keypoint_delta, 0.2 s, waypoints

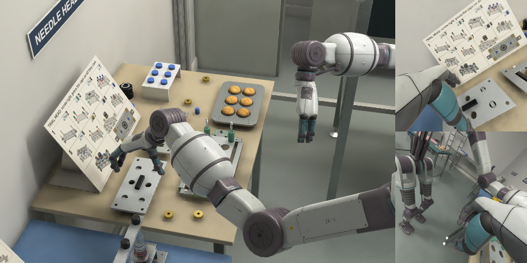R 317 1168 1394, -2 100 1, -18 1 -98, 36, tips 21 30 153, 34 86 154, 9 86 154. L -219 1246 1323, 0 100 -1, 97 0 -23, 119, tips 21 14 152, 30 -130 154, 6 -130 154. Base. Camera 1349, -2 64 77, 100 3 0

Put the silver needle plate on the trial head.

R500500500500501505499501496t500500500i500500500m500500500 L499530507498501498499500501 B500500500
